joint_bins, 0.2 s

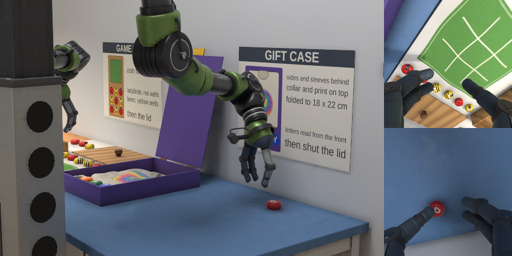R joints -4 3 77 -35 -95 -63, 451 -256 79, 5 2 -100, 35 93 3, 41, tips 0 -29 146, 12 29 147, -12 28 146. L joints 26 -13 105 -41 -84 -89, 342 432 156, 11 7 -99, -40 92 2, 43, tips 0 30 145, 12 -30 147, -12 -29 147. Torso joints 835. Base. Camera -824 -1128 454, 75 64 -16, 65 -76 0

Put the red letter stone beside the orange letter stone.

135 136 112 126 137 123 82 128 128 128 128 128 128 128 128 128 128 128 128 128 128 128 87 128 128 128 128 128 128 128 128 128 128 128 128 128
